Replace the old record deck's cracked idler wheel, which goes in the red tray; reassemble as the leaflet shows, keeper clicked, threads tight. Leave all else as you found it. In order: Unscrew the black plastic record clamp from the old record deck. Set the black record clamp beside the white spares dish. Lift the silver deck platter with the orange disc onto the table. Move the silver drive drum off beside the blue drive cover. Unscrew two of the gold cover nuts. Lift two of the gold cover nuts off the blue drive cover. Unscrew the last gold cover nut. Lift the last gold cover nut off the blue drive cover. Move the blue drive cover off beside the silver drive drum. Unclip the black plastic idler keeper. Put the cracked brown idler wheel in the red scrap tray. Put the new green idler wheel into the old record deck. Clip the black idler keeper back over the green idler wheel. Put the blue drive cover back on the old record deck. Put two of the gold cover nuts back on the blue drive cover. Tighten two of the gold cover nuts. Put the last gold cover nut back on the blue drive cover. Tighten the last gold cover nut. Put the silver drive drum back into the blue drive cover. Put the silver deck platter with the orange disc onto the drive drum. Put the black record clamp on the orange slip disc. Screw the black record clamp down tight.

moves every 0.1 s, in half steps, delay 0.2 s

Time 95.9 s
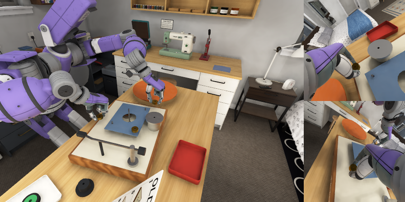C535 R448612378500600500569500573012t515527624i515564625m506545563r490542556e370574322 L512611408500600500406500534012t515473624i516436626m507456563r490458556e471558490

R496556500 L507564503500506500500
R500544500 L500552500
R500526500 L500532500
R500510500 L499514502
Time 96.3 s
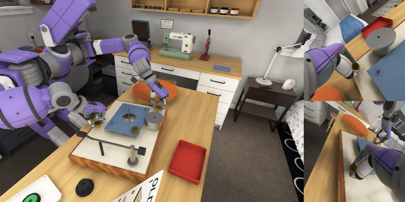C535 R446623378500600500570500571012t515527624i515564625m506545563r490542556e367577322 L515622409500600500409500541012t515473624i516436626m507456563r490458556e473566492

hold
L498502499
R500500500
Rt501509498i501491498r500501500 Lt502492498i501508497m500499500r500499499
Rt500503499i500497499 L500502500t500497499i500503499r500499500
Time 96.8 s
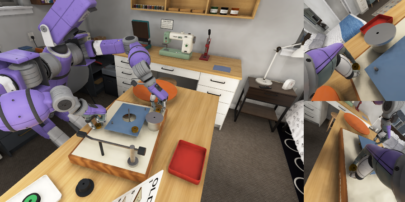C535 R446624378500600500570500571012t515527624i515564625m506545563r490542556e367577322 L515624409500600500409500541012t515473624i516436626m507456563r490458556e473567493

Rt500499500i500501500r500499500 Lt500501500i500499500m500501500r500501500
Rt500499500i500501500r500499500 Lt499501500i500499500m500501500r500501501
Rt500498500i500502500 Lt499501500i500498500
Rt500498500i500502500 Lt500502500i500497500
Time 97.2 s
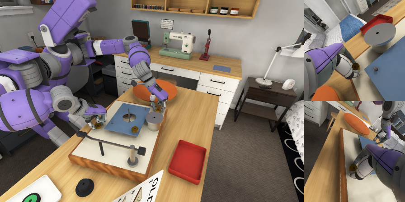C535 R446624378500600500570500571014t515526624i515566625m506545563r490542556e367577322 L515624409500600500409500541014t516475624i515436625m507456563r490458556e473567493

Rt500495500i500506500m500500502r500500501 Lt500505500i500491501m500500502r500500501
Rt500490500i500511500m500499506r500499505 Lt500510500i500485500m500500506r500501505
Ri500511500m500498507r500498506 Lt500508500i500485500m500501507r500502506
Rm500499507r500498506 Lt500503500i500488499m500500506r500501506
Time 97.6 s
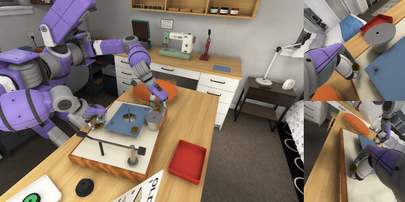C535 R446624378500600500570500571020t515522624i515570625m506545564r490542557e367577322 L515624409500600500409500541020t515479624i516432625m507456564r490458557e473567493

Rm500500505r500500505 Lt500499500m499500505r500501504
Rm500500504 Li500501500r500500503
Rm500500502 Li500505501m500500503
Rr500500501 Lt500498501i500506501
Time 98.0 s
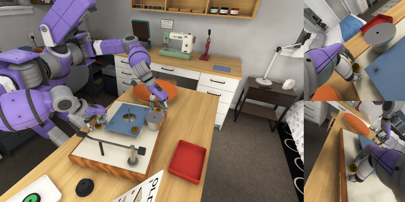C535 R446624378500600500570500571031t515515624i515579625m506543572r490540565e367577322 L515624409500600500409500541032t515484624i516417625m506457572r490460564e473567493

Lt500498500
Lt500496500i500504500
Lt500493499i500507499m500500498r500500499
Lr500500498
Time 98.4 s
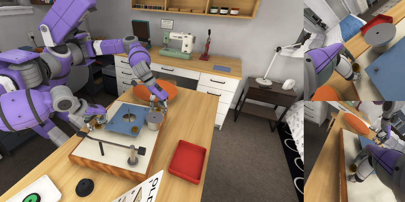C535 R446624378500600500570500571032t515514624i515579625m506543574r490540566e367577322 L515624409500600500409500541029t515483625i515421626m506457574r490460566e473567493

Lt500494499i500508499m500500497r500500497
L500500500t500495499i500506499m500500497r500500497
R501498498 Lt501495499i501506499m500500497r500500497
R500496500 L500496500t500506501i500494501m500500502r500500503
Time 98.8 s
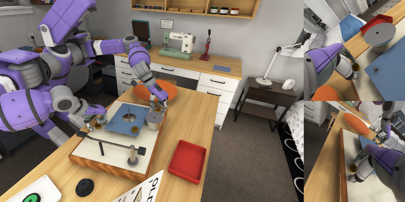C535 R446624378500600500570500571032t515514624i515579625m506543574r490540566e367577322 L515624409500600500409500541018t515476624i515429625m506457572r490460563e473567493

R500490500 L500488500t499509501i499491501m500500502
R500468500 L500464500m500500504r500500504e497476501
R505446498500502500500e501488498 L499440502500502500500t500504500e494464504
R522434494500510500500e522486500 L492414510500504500500e490454515
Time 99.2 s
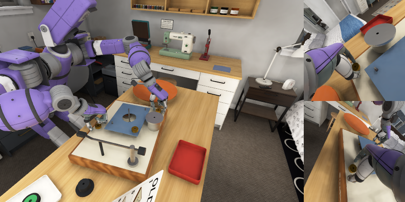C535 R446622378500600500570500571032t515514624i515579625m506543574r490540566e367576322 L515622409500600500409500541024t515480624i515425625m507457572r490460565e472565493

R541434490500516500500e537486500 L480406522500508500500
R562448484500524500500e549484501 L467408539500516500500
R578474478500532500500e559488502 L454424555502522501500
R592492475500538500500e565492505 L440448569501526503500
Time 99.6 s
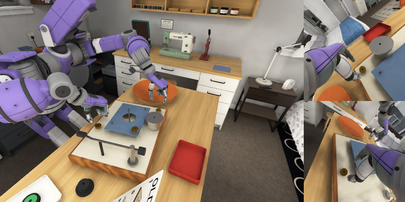C535 R453608376500600500576500565032t515514624i515579625m506543574r490540566e374573322 L512604412501600499411501545027t515483624i515423625m507457574r490460566e470555500

R598500471500542500500e570492509 L433470576499530502500
R601502470498542499500e570490513 L428486581499532502500
R598502471499540497500e569490517 L429496579501532503500
R585502476499534497500 L438502568502528501500
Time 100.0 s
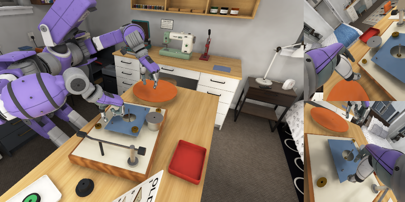C535 R472606370499600500591501541032t515514624i515579625m506543574r490540566e389571324 L499594427501600499422501562028t515483624i515423625m507457574r490460566e465553520

R563502482499526497500 L454502550502522501500
R532502489498516499500 L474502528501512503500
R510502496
hold
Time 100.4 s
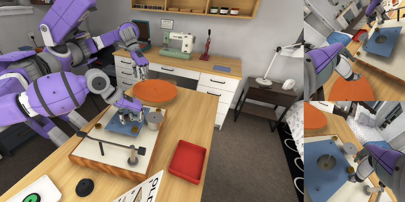C535 R489607366500600500598500519032t515514624i515579625m506543574r490540566e399569328 L487594441501600500435501576028t515483624i515423625m507457574r490460566e459556534

R500502500
hold
hold
R500520500
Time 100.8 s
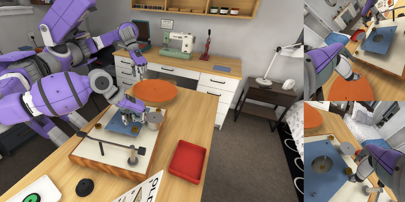C535 R489607365500600500598500518032t515514624i515579625m506543574r490540566e399569328 L486594441500600500435500576028t515483624i515423625m507457574r490460566e459556534

R500538500
R500542500
R500534500
R500518500
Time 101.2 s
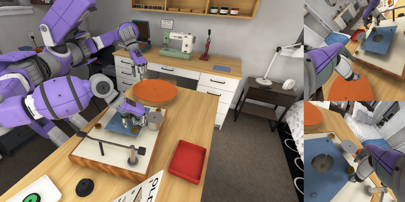C535 R489613365500600500598501518032t515514624i515579625m506543574r490540566e399572327 L486594441500600500435500576028t515483624i515423625m507457574r490460566e459556534

hold
hold
hold
R488500471
R475500449
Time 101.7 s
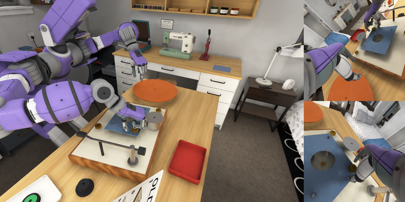C535 R489615365500600500598500518032t515514624i515579625m506543574r490540566e399573327 L486594441500600500435500576028t515483624i515423625m507457574r490460566e459556534

R467500465
R468500500
R487500521e493492497
R503500529
